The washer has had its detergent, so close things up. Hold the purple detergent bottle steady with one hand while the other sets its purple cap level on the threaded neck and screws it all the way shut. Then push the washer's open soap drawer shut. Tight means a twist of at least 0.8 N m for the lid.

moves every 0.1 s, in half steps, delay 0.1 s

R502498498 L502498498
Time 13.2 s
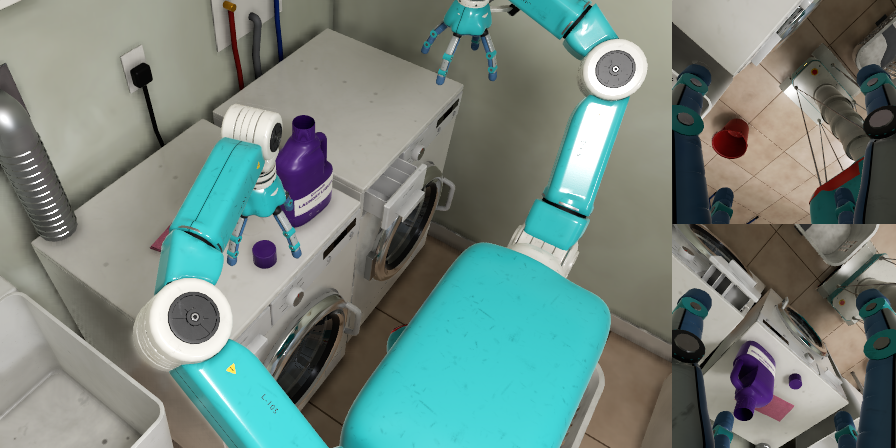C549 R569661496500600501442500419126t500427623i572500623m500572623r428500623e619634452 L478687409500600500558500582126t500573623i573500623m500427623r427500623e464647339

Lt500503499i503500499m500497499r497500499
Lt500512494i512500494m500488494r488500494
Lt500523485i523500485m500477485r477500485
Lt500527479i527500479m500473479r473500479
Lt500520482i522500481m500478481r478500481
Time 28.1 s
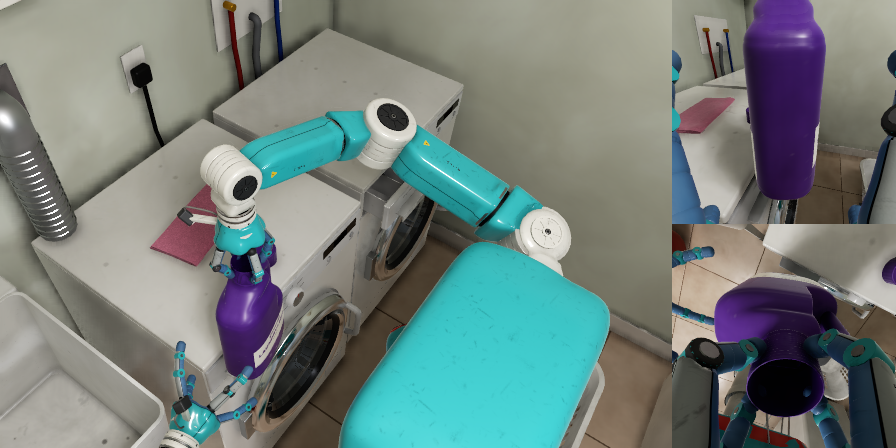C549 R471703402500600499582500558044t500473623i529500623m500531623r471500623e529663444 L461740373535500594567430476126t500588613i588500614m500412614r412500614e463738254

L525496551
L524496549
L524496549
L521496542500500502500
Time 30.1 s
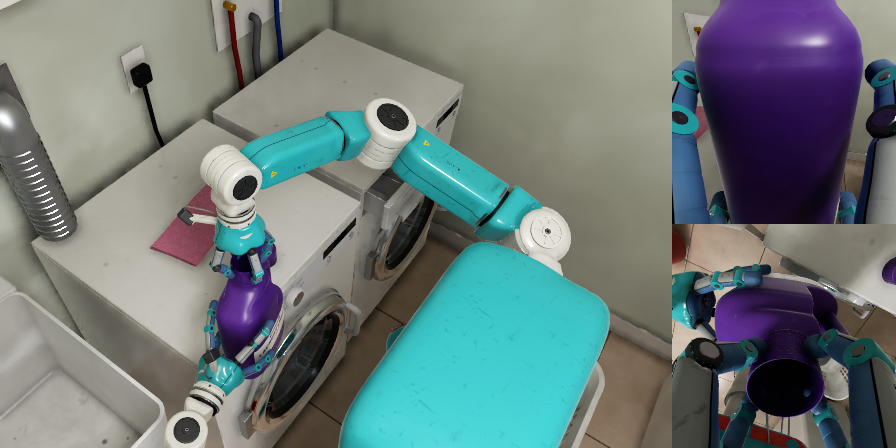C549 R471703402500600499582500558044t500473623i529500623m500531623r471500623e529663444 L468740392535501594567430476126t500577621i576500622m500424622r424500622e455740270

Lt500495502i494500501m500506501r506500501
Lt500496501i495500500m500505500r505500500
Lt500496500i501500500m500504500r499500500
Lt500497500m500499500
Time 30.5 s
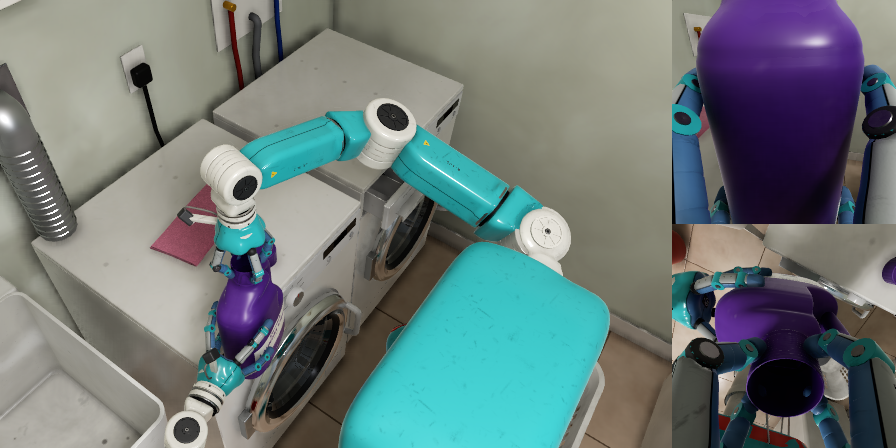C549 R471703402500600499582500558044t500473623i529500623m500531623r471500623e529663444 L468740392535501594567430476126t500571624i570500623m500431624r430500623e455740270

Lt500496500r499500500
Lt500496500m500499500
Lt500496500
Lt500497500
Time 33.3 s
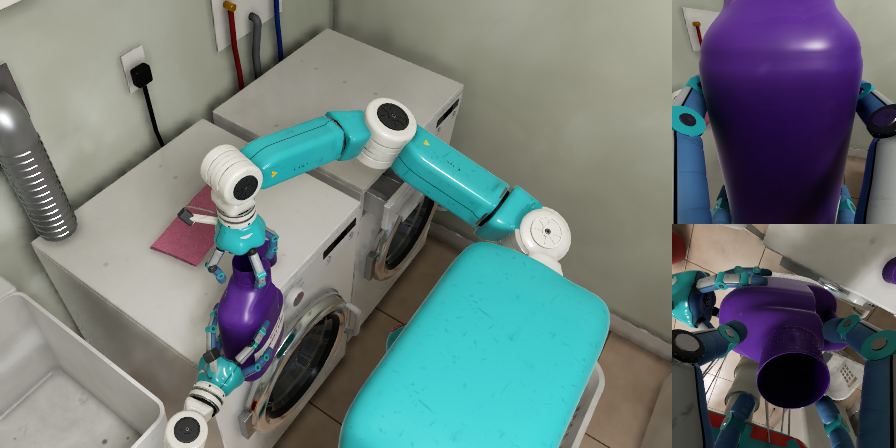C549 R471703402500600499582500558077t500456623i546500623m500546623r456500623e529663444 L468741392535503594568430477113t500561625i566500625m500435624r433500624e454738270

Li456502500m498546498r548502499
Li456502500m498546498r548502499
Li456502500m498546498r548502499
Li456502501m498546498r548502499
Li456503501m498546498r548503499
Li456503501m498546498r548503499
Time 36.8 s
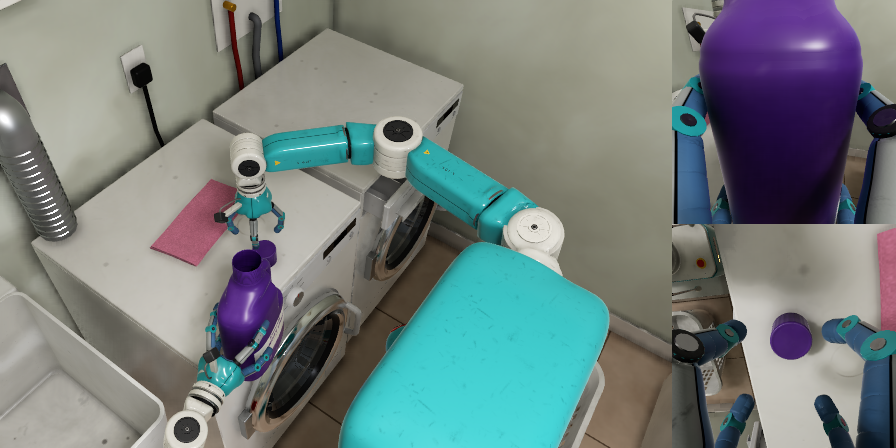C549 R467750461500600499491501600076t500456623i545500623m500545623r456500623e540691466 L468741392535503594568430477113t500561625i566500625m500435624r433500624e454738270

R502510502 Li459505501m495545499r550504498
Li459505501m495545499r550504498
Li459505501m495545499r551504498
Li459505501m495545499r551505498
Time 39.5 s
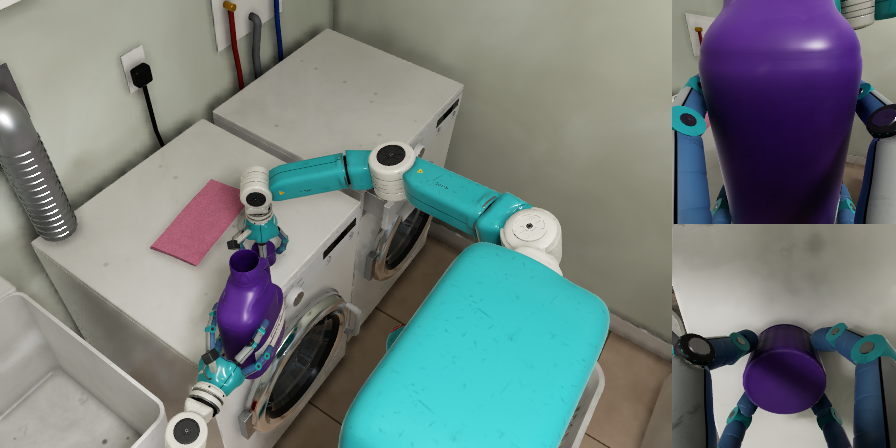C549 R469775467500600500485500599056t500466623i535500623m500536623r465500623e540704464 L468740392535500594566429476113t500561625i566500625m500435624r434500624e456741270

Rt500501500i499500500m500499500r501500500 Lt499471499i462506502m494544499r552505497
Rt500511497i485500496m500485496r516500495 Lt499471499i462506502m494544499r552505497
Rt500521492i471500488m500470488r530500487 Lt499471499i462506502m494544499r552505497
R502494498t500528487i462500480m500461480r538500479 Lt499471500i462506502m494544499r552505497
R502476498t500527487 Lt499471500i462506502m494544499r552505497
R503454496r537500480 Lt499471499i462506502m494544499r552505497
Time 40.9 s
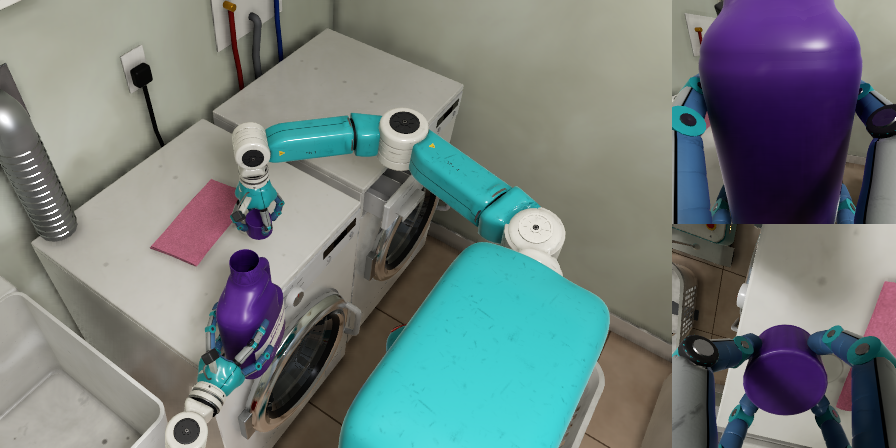C549 R469737459500600500448500585050t500469623i532500623m500533623r468500622e542686467 L468740392535500594566429476113t500561625i566500625m500435624r434500624e456741270

R502390466500452500500 Lt499471499i463506502m493544499r553506497
R502390466500452500500 Lt499471499i463506502m493544499r553506496
R502390466500452502500 Lt499471499i463506502m493544499r553506496
R503392462500450502500 Lt499471499i463506502m493544499r553506496
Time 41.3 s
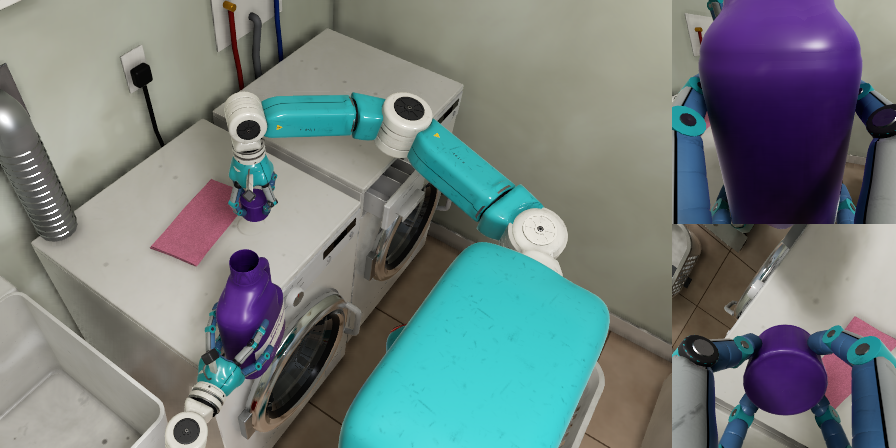C549 R469717453500600500424500565050t500469623i532500623m500533623r468500622e541675464 L468740392535500594566429476113t500561625i566500625m500435624r434500624e456741270

R503398452500450500500 Lt499471499i463506502m493544499r553506496
R503406440500448500500e483448458 Lt499471499i463506502m493544499r553506496
R502418423500446500500e486442453 Lt499471499i463506502m493544499r553506496
R502434411500448500500e484452452 Lt499471499i463506502m493544499r553506496
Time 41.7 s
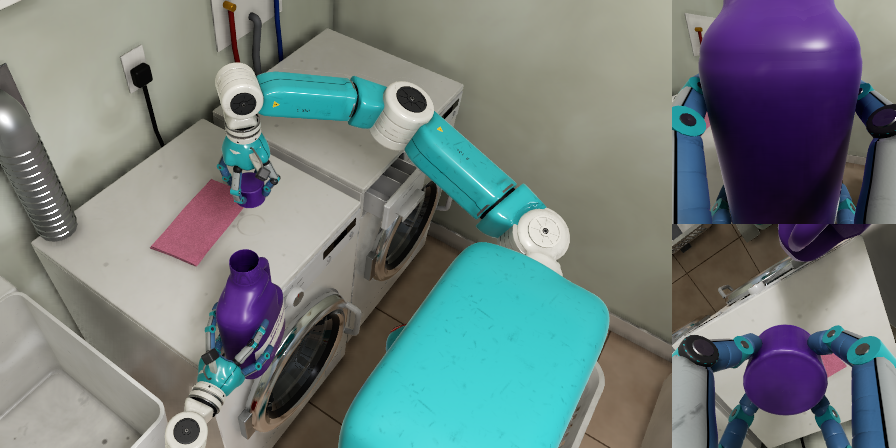C549 R469694441500600500404500528050t500469623i532500623m500533623r468500622e538664457 L468740392535500594566429476113t500561625i566500625m500435624r434500624e456741270

R502450401500450500500e480468452 Lt499471499i463506502m493544499r553506496
R502462399498452500500 Lt499471499i463506502m493544499r553506496
R502476409500458500500 Lt499471499i464506502m493544499r553506496
R502488423500466502500 Lt499471499i464506502m493544499r553506496
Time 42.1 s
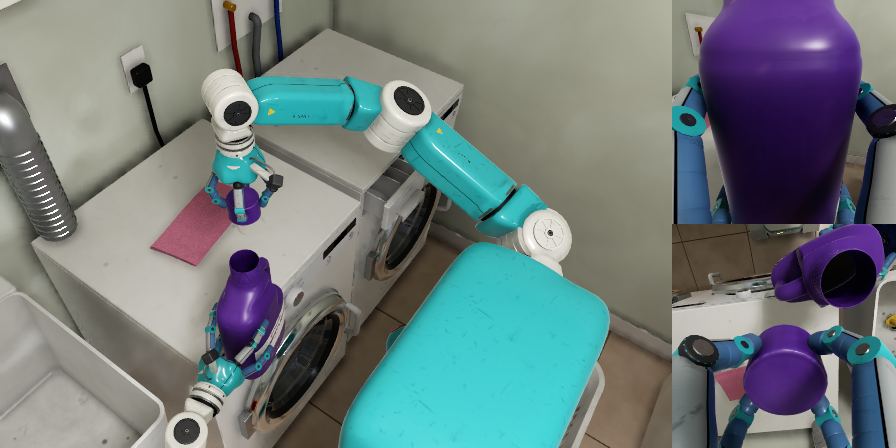C549 R469685421501600500400501492050t500469623i532500623m500533623r468500622e534656447 L468740392535500594566429476113t500560625i566500625m500435624r434500624e456741270

R504498434500470502500 Lt499471499i464506502m493544499r553506496
R503504440498472500500 Lt499471499i464506502m493544499r553506496
R503508448498476500500i463501480r536501481 Lt499471499i464506502m493544499r553506496
R504508456500482500500 Lt499471499i464506502m493544499r553506496
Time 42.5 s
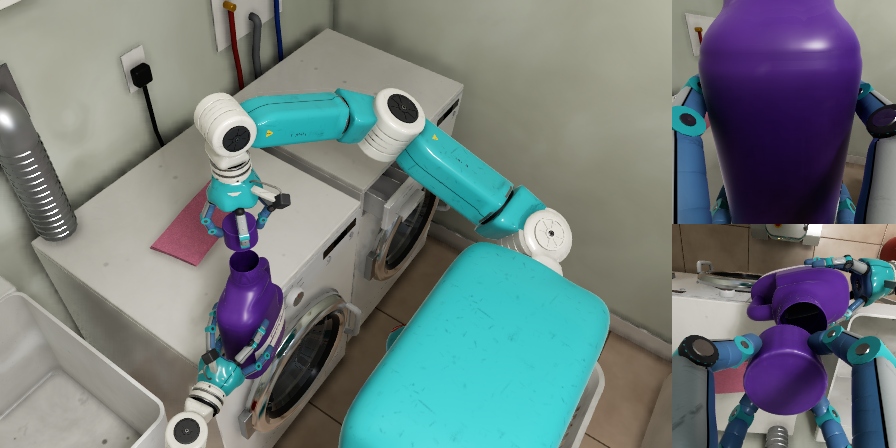C549 R469686407501600500405501470050t500469623i532500623m500533623r468500622e531655440 L468740392535500594566429476113t500560625i566500625m500435624r434500624e456741270

R505502474500490502500 Lt499471499i464506502m493544499r553506496
R504498489500496502500 Lt499471499i464507502m493544499r553506496
Lt499471499i464507502m493544499r553506496
Lt499471499i464507502m493544499r553506496
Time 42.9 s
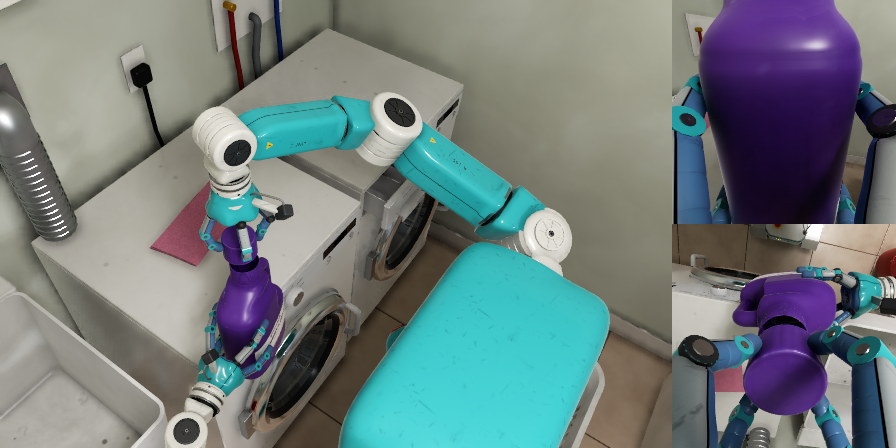C549 R470687403500600500407500463050t500469623i532500623m500533623r468500622e530656438 L468740392535500594566429476113t500560625i566500625m500435624r434500624e456741270

Lt499471499i464507502m493544499r553506496
R506504499 Lt499471499i464507502m493544499r554506496
R509512497 Lt499471499i464507502m493544499r554506496
R509514497 Lt499471499i464507502m493544499r554506496
R507512497502500498500 Lt499471499i465507502m493544499r554506496
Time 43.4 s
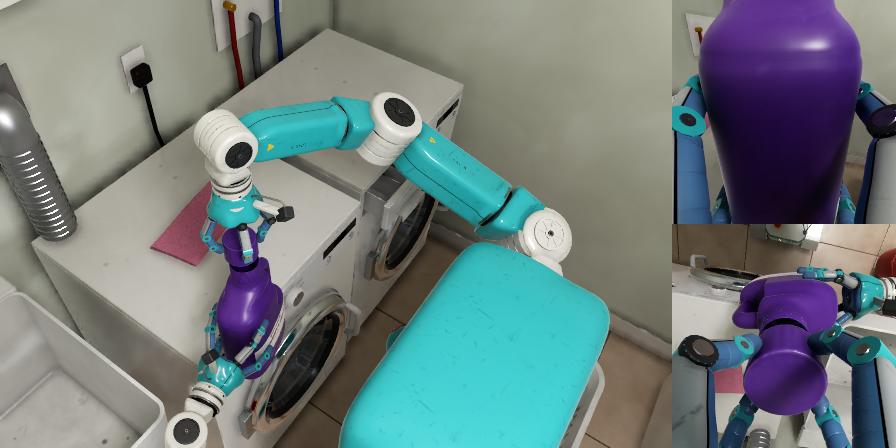C549 R470689403500600500407500463050t500469623i532500623m500533623r468500622e530657439 L468740392535500594566429476113t500560625i566500625m500435624r434500624e456741270

R505512497 Lt499471499i465507502m493544499r554506496
R503510496500500500500 Lt499471499i465507502m493544499r554506496
R504510499 Lt499471499i465507502m493544499r554506496
R504510499 Lt499471499i465507502m493544499r554506496
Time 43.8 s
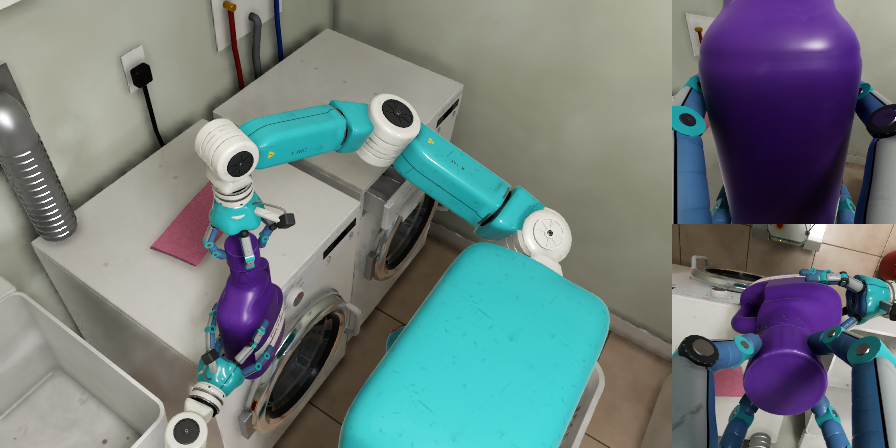C549 R470692403501600500407501463050t500469623i532500623m500533623r468500622e529658440 L468740392535500594566429476113t500560625i566500625m500435624r434500624e456741270

R505510497 Lt499471499i465507502m493544499r554506496
R503510496 Lt499471499i465507502m493544499r554506496
Lt499471499i465507502m493544499r554506496
Lt499471499i465507502m493544499r554506496
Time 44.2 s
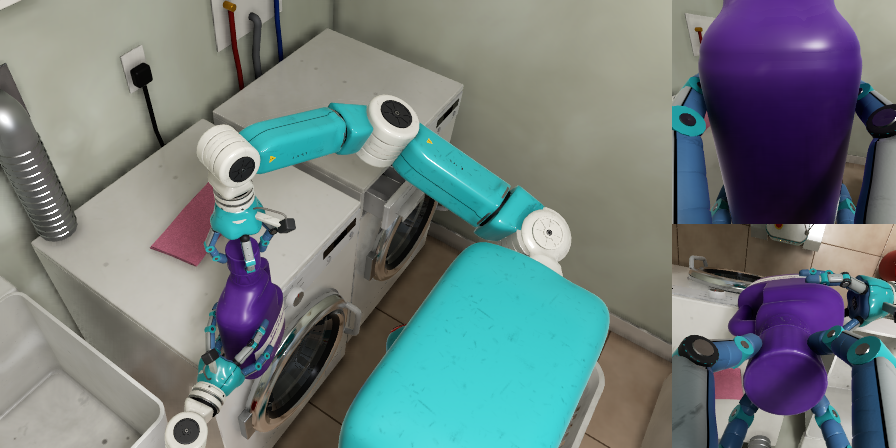C549 R470695403501600500407501463050t500469623i532500623m500533623r468500622e529660442 L468740392535500594566429476113t500560625i566500625m500435624r434500624e456741270

Ri463501480r536501481 Lt499471499i465507502m493544499r554506496
R505496497i463501480r536501481 Lt499471499i465507502m492544499r554506496
R505498497i463501480r536501481 Lt499471499i465507502m492544499r554506496
R504506499i463501480r536501481 Lt499471499i465507502m492544499r554506496
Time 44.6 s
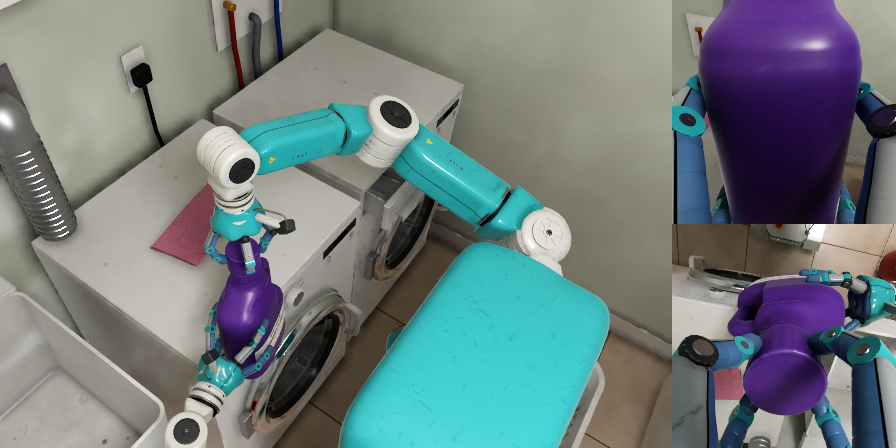C549 R471695403501600500407501463050t500469623i532500623m500533623r468500622e529660442 L468740392535500594566429476113t500560625i566500625m500435624r434500624e456741270

R502514498i463501480r536501481 Lt499471499i465507502m492544499r554506496
R503518496i463501480r536501481 Lt499471499i465507502m492544499r554506496
R505518497i463501480r536501481 Lt499471499i465507502m492544499r554506496
R505516497i463501480r536501481 Lt499471499i465507502m492544499r554506496
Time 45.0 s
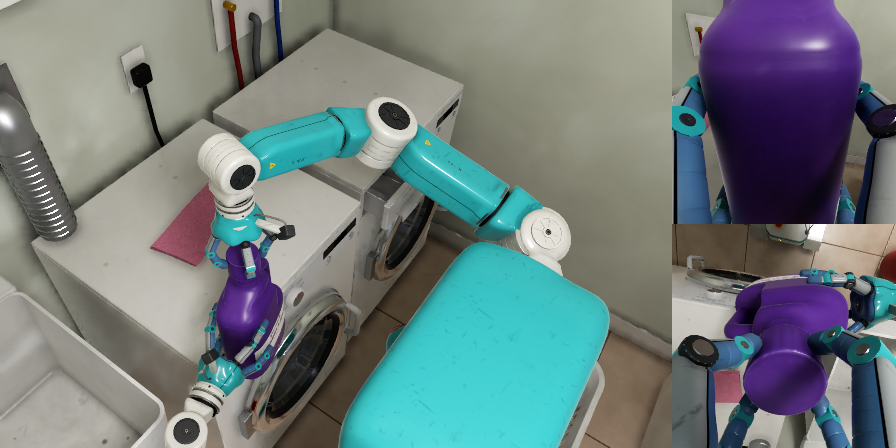C549 R470699403501600500407501463050t500469623i532500623m500533623r468500622e529661443 L468740392535500594566429476113t500560625i566500625m500435624r434500624e456741270

R504514499500504500500i463501480r536501481 Lt499471499i466507502m492544499r554507495
R502508498500524500500i463501481r536501482 Lt499471499i466507502m492544499r554507495
R503500496502548500500i463501481r536501482 Lt499471499i466507502m492544499r554507495
R505498497502572500500i463501480r536502482 Lt500472499i453500500m500548498r547500499
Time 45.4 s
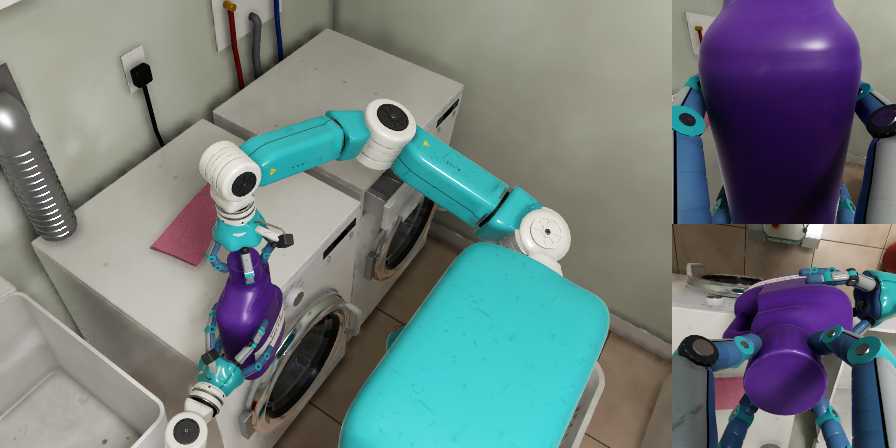C549 R470702403501600500403501475050t500469623i532500623m500533623r468500622e529663444 L468740392534500594566429476113t500560625i567500625m500434624r434500624e456741270

R505498495502590500500i463502480r536502482
R505498497500598500500i463502481r536502482
R503496496500600500500i464502481r536502482e507482497
R503498494502600500500i464502481r536502482
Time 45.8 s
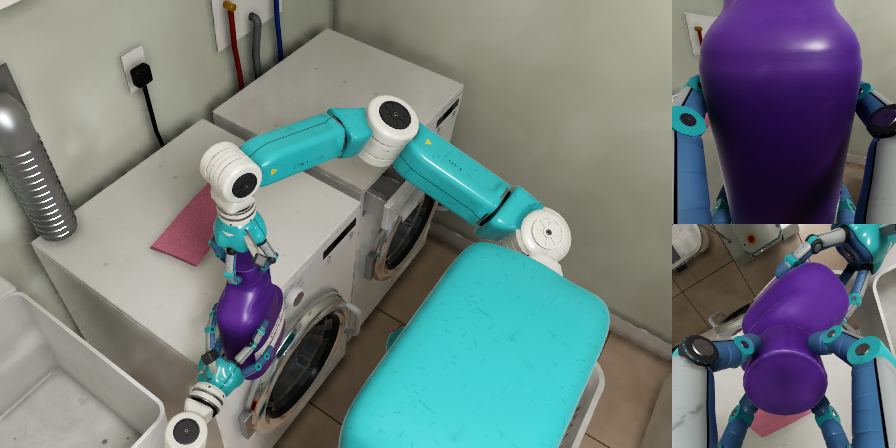C549 R471702403501600500408501539050t500469623i532500623m500533623r468500622e530661443 L468740392535500594566429476113t500560625i566500625m500435624r434500624e456741270

R503498494502600500500i463502481r536502482
R503498494500600500500i464502481m500462480r536502482
R503498496500602500500i464502481r536502482
R503498496502600498500i464502481r536502482
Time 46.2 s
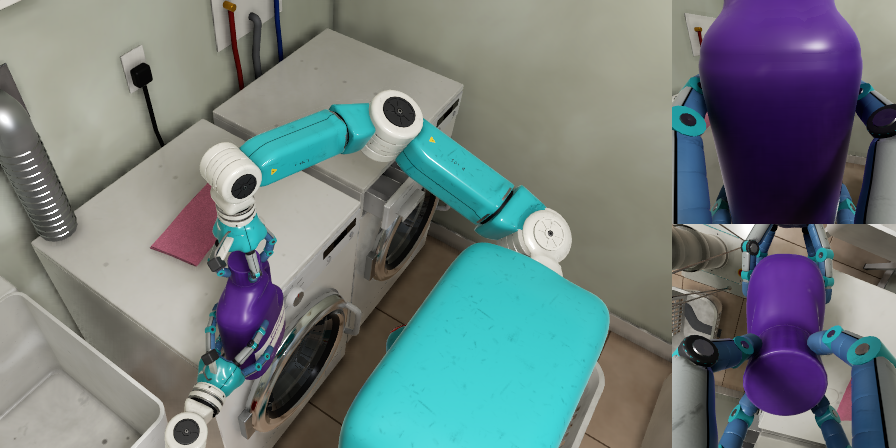C549 R471702402501600500459500591050t500469623i532500623m500533623r468500622e531657442 L468740392535500594566429475113t500560625i566500625m500435624r434500624e456741270

R501496494502600498500i463502481r536502482
R501498494502600500500i463502481r536502482
R501498494502598500500i464502481r536502482e508478491
R501498496500600500500i464502480r536502482
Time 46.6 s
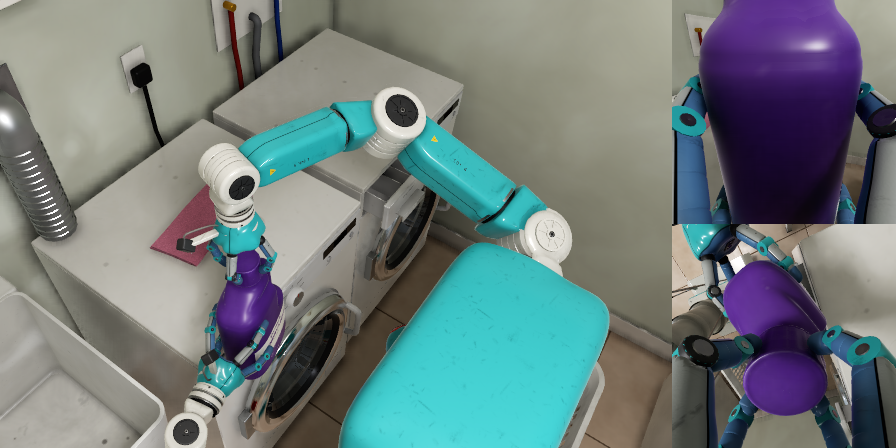C549 R470702402501600500530499595050t500469623i532500623m500533623r468500622e532654441 L468740392535499594566429475113t500561625i566500625m500435624r434500624e456741270

R501496496500602500500i463502480r536502482 L504488501
R501498496502600500500i464502481r536502482
R501498496502600500500i464502481r536502482
R501498496500600500500i464502481r536502482
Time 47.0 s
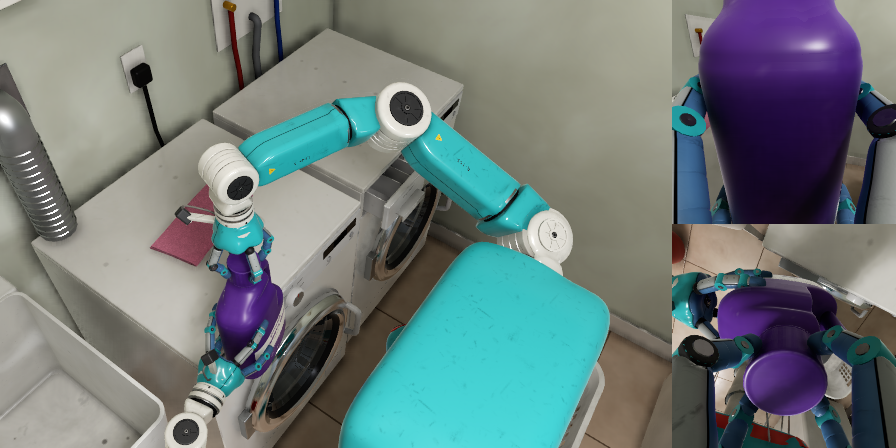C549 R470702402501600501587499550050t500469623i532500623m500533623r468500622e533650439 L468740392535499594566429475113t500560625i566500625m500435624r434500624e457742270

R503498496500600500500i463502481r536502482
R502498498500600500500i463502481r536502482
R500498498500600500500i463502481r536502482e507480483
R501498496500602500500i463502481r536502482
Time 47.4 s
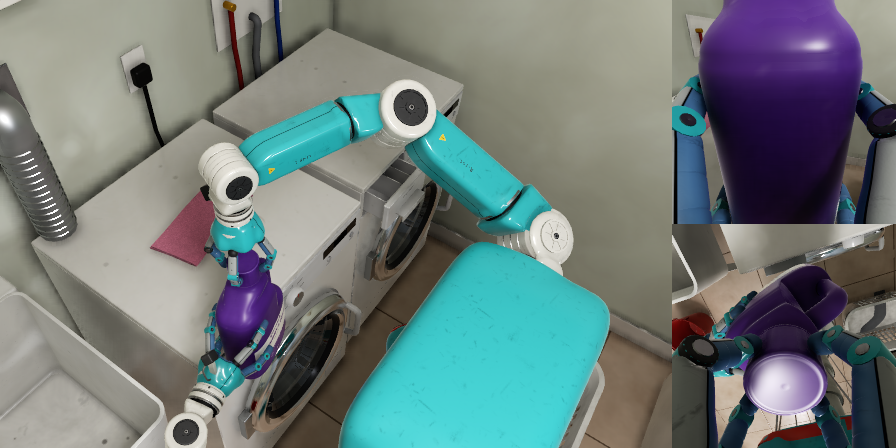C549 R470702403501600500598499478050t500469623i532500623m500533623r468500623e534647437 L468740392534499594565429475113t500560625i566500625m500435624r434500624e457742270

R503496496500596500500i463502481r536502482
R503496496500586500500i463502481r536502482
R503498496500572500500i463502481r536502482
R503498496500562500500i463502481r536502482
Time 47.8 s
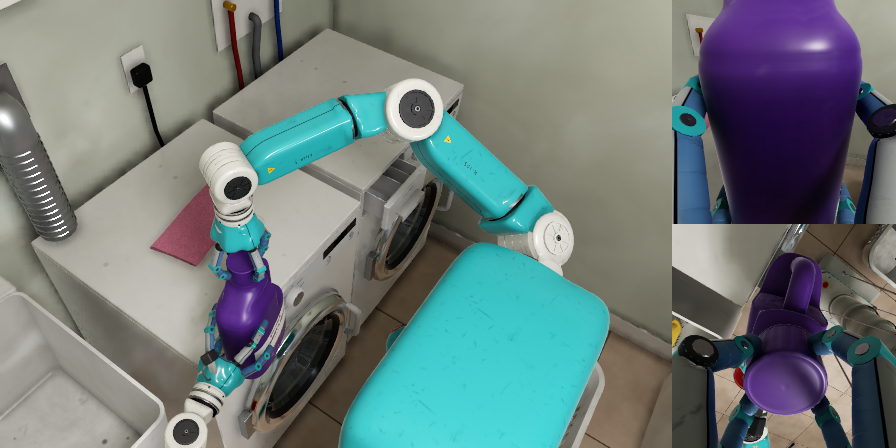C549 R470702403501600500563500422051t500469623i532500623m500533623r469500623e536643433 L468740392535499594565428475113t500560625i566500625m500435624r434500624e456742270

R503496496500556500500i463502481r536502482
R500496498500554500500i463502481r536502482
R500496498500548502500i464502481r536502482
R500498498500544502500i463502481m500462480r535502482
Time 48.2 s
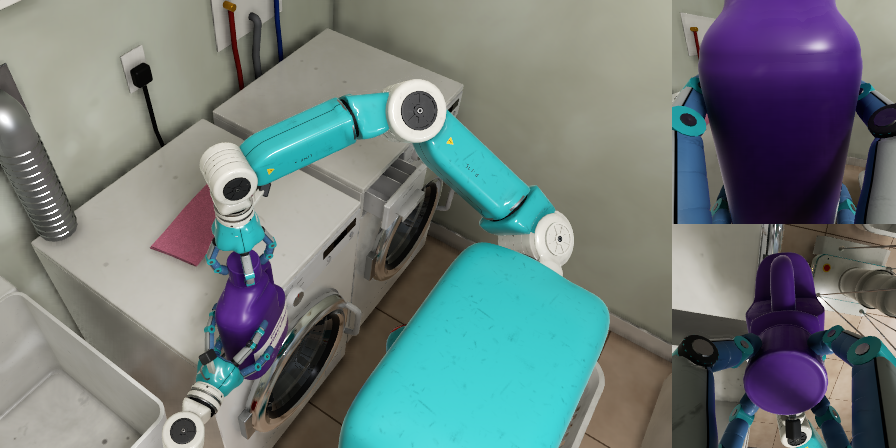C549 R470702403501600501532500405051t500469623i532500623m500533623r469500623e536641431 L468740392537499593564428474112t500560624i566500625m500435624r434500624e456742271

R500498498500538502500i463502481r534503483
R500496498500526502500i462502481r534503483
Ri462502480r533503483
Ri462503480r533503483
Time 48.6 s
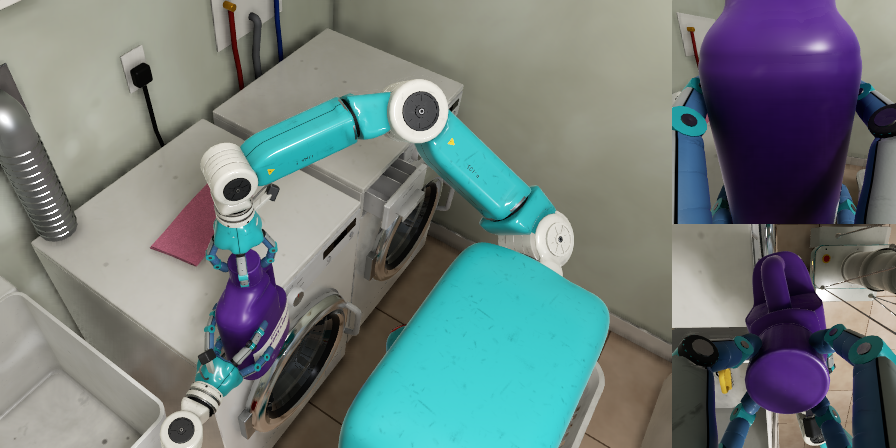C549 R470702403501600501516501401051t500469623i533500623m500533623r470500623e537640430 L468740392538499592564428473112t500560624i565500625m500435625r433500624e456742271

R500498500500512502500i462503480m501462479r533503483
Ri462503480m501462479r533503483
Ri462503480m501462479r533503483 Lt500479501i465500502m500536501r537500502
R500496498i462503480m501462479r533503483 Lt500493501i488500503m500512502r512500503
Ri462503480m501462479r533503483 Lt500501500i501500500m500499500r499500500
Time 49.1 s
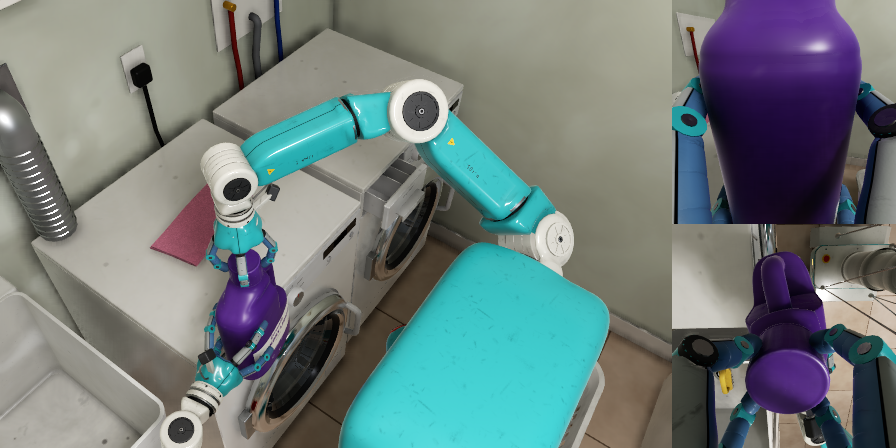C549 R470703403501600501516501401051t500469623i534500623m500533623r470500623e537640430 L468740392538499592564428473112t500560624i565500625m500435625r433500624e456742271

Ri462503480m501462479r533503483 Lt500502500i502500500m500498500r499500500
Ri462503480m502462479r533503483 Lt500502501i503500500m500497501r499500501
Ri462503480m502462480r533503483 Lt500504500i502500499m500496500r499500500
Ri461503480m502462480r534503483 Lt500513496i512500493m500488494r490500494
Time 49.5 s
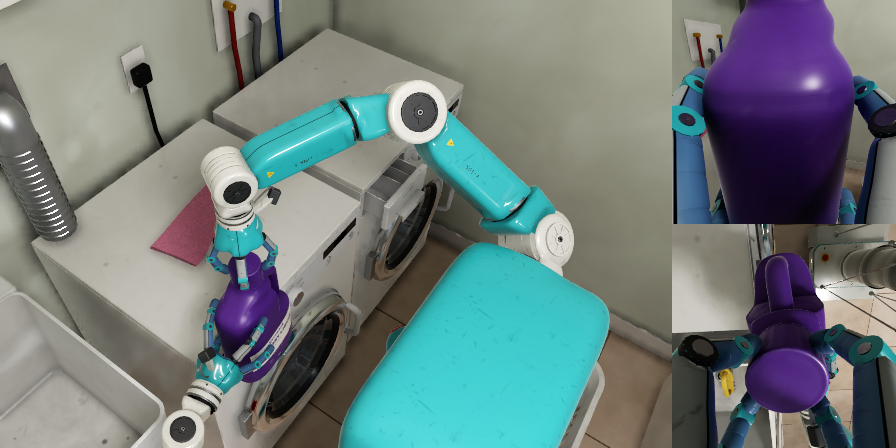C549 R470705403502600501513500401051t500469623i533500623m500534623r470500623e536640430 L468738393536497593564429473119t500563624i571500624m500431624r428500623e456742271

Ri462503480m502462480r534503483 Lt500522490i524500484m500478485r479500486
Rr536500480 Lt500520490i527500481m500475482r481500487
Lt500514492i513500491m500483487r491500494
Lt500506496i500500499m500498498
